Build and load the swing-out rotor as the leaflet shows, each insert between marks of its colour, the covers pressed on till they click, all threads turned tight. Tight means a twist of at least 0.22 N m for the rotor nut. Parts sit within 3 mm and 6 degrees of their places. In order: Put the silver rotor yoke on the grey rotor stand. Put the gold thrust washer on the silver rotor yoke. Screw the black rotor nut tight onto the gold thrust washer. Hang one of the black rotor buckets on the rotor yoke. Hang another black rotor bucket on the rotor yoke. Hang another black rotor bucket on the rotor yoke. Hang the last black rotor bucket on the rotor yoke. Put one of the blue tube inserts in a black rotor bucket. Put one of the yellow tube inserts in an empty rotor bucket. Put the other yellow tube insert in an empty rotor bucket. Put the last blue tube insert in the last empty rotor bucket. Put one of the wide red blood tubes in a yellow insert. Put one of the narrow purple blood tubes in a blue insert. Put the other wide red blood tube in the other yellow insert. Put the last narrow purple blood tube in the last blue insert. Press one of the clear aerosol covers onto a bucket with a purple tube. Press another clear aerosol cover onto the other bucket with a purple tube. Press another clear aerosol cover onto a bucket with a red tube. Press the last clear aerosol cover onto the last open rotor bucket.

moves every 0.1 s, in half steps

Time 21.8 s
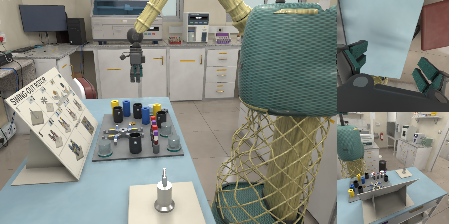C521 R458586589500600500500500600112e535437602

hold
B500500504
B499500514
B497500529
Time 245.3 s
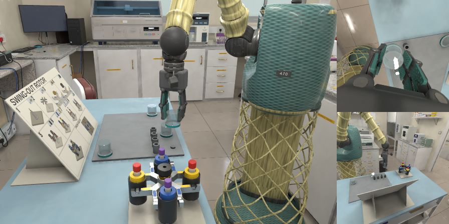C521 R504575442499600499405500532042e534428516

R487432416
R484448402
R484472395
R482490391
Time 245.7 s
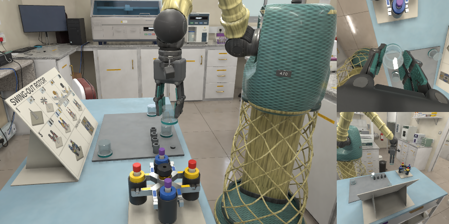C521 R501565421500600500405500532042e536431510

R480500390500500500500
R483504390
R485514398
R487522412
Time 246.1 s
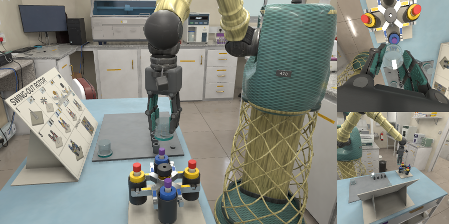C521 R497567399500600501405500532042e534444495

R491532448
R497534483
R500522500
hold
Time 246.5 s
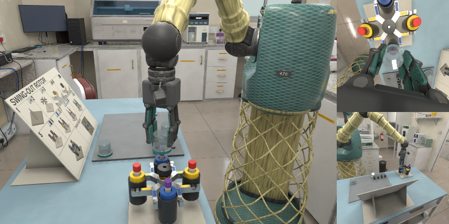C521 R496572394500600500405500532042e533450488

hold
hold
hold
R502502501502500501500
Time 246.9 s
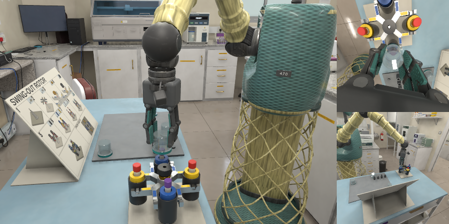C521 R497572394500600500405500532042e533450488

R501506498
R502510497503500502500
R501512498504500501500
R501510498
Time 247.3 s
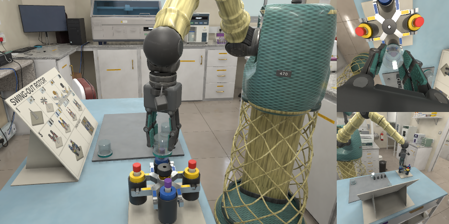C521 R497575394499600503405498532042e534452486

R499508497502500501500
R499510497503500502500
R501512498
R502512497504500501500
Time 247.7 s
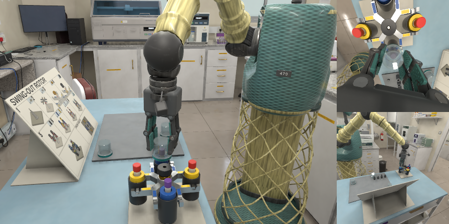C521 R497577393498600505405497532042e535454484

R501510498
R501510498
R501510498
R502508501
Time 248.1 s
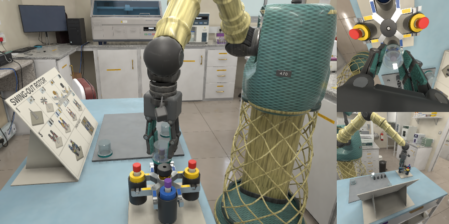C521 R497579393498600506405496532042e535456482

R501506506
R500504507496500499500
R500504507491500499500
R501504503
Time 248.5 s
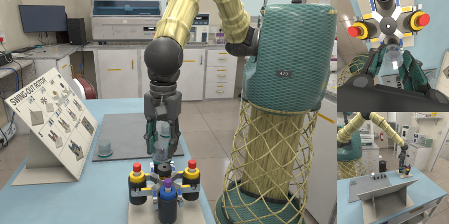C521 R497580394498600502405498532042e534454484

R502504494500500500500
R501504491507500500500
R501506491512500501500
R501508496510500500500
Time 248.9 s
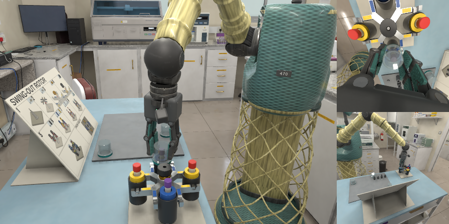C521 R497580393498600508405495532042e535456482

R501508503
R500508507496500499500
R499508509487500498500
R500508507485500497500
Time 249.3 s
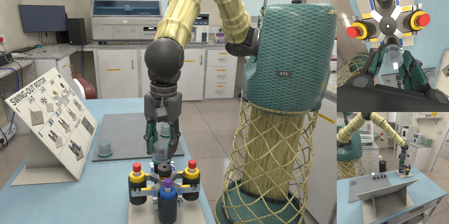C521 R497580394498600504405497532042e535455483

R499508504489500498500
R500508500494500498500
R503510499494500498500
R503510499494500498500
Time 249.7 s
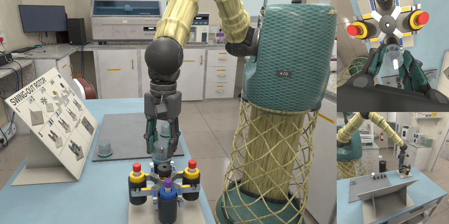C521 R497580395498600499405498532042e534453486

R498500499503500499500
R499500497
hold
hold
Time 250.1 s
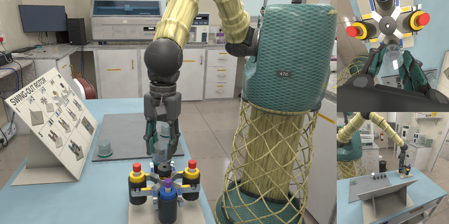C521 R496580394498600501405498532042e534453485

hold
hold
hold
R500484500
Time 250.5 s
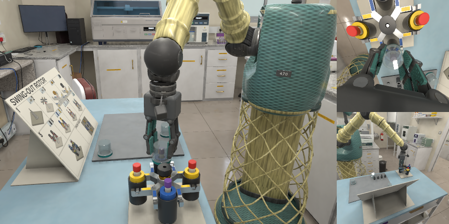C521 R496580395498600501405498532042e534453485

R501468503
R502460501
R502464501
R501478498
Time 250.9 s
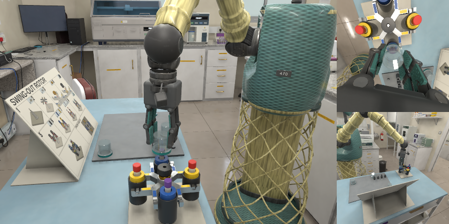C521 R496572395498600501405498532042e535450488

R500492500
hold
R500500500
hold
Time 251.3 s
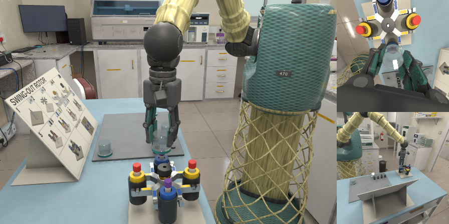C521 R496572395498600501405498532042e535449488

hold
hold
hold
R501504498
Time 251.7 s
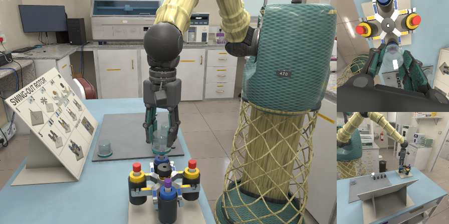C521 R496572395498600501405498532042e535450488

R502510497
R501512496503500499500
R501510496
R502510497503500499500
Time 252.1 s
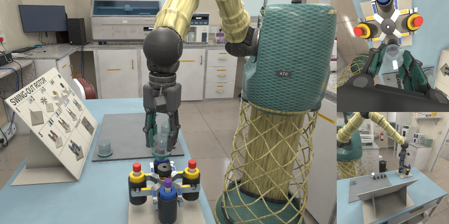C521 R496575394498600502405498532042e535452486

R502510497503500499500
R501510496503500499500
R501510496503500499500
R502510497503500499500
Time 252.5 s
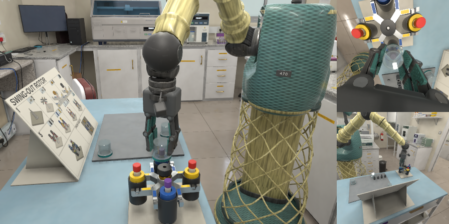C521 R496577393499600505405498532042e535454484

R501510498503500499500
R501510498
R500510500
R499506504
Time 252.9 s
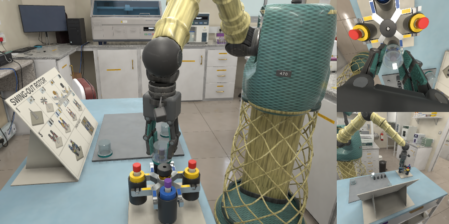C521 R496580393499600506405497532042e534456482

R500504507497500501500
R501504506493500500500
R502502504491500499500
R501500498497500498500
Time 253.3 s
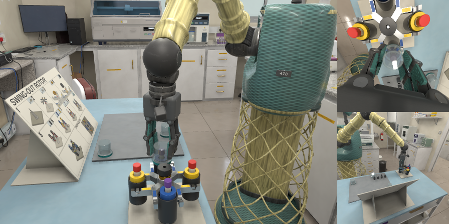C521 R497580394500600501405499532042e533454484

R500500493504500501500
R500502493512500501500
R502504494513500502500
R502504501
